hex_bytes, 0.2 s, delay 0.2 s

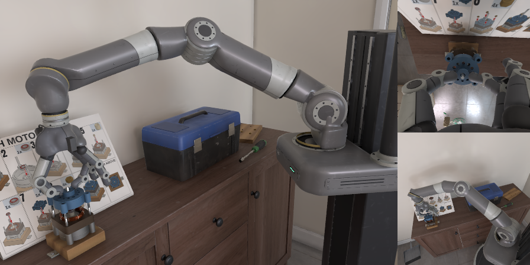R -346 398 783, 0 100 1, 65 -1 76, 23, tips 0 -26 159, 30 94 176, 0 20 160, -30 95 176. Base. Camera 555, -1 31 95, 100 3 0

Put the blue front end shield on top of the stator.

7F7805836800800800F2B800800800800800800800800800800800800800800800
